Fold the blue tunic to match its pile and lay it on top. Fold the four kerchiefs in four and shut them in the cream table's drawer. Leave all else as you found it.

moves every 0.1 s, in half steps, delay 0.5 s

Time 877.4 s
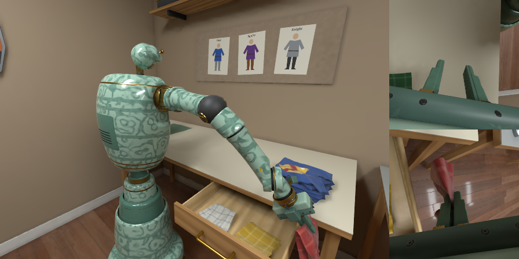C517 R591626370561577483566439456003e511531395 L427591606512597479414500449035e349549612

Re500498500
Re513492508
Re515490508
R496502501e498498500
R489504509e494496497
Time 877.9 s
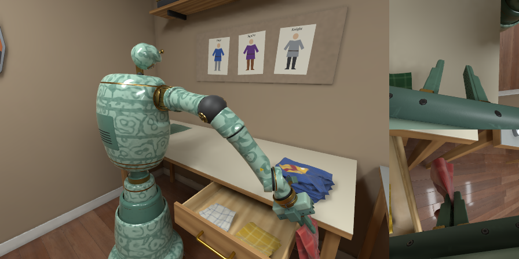C517 R591626369561577483566439456003e511531396 L427591606512597479414500449035e349549612

R480508515e537470525
R473512522e544464530
R464522541e546466533
R456528554
R460524539
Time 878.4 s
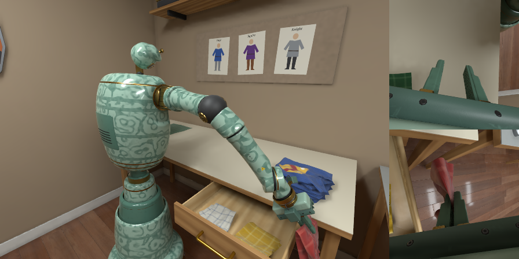C517 R590627370561577483566439456003e511530395 L427591606512597479414500449035e349549612

R466518526502502500500
R466520526
R468522526
R470524526
R468526526e516510512
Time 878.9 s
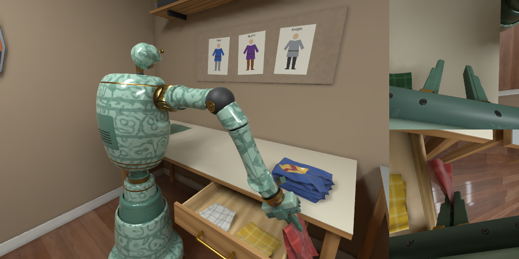C517 R583630376561577483566438457003e518524400 L427591606512597479414500449035e349549612

R468528526e522514517
R472528524e518518515
R472528524e518524515
R472528524
R473530522
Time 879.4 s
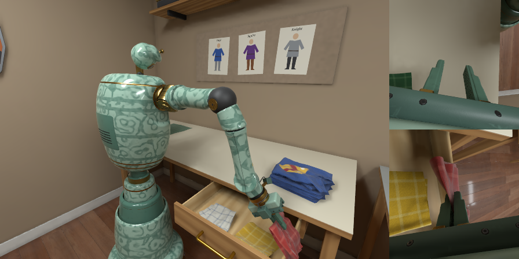C517 R575636383561577483565439456003e520525402 L427591606512597479414500449035e349549612

R473530522
R470528526
R470526526
R470524526
R468524526
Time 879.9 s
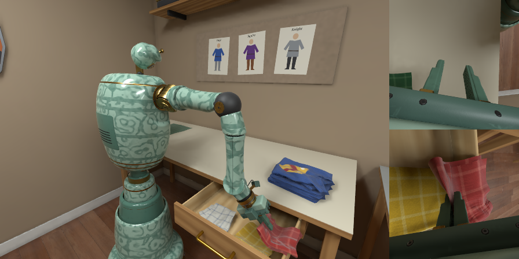C517 R566645391561577483565439455003e526531407 L427591606512597479414500449035e349549612

R472522524
R479518519e503524508
R486512510e500512502
R492504503e498508500
R497500504500500498500
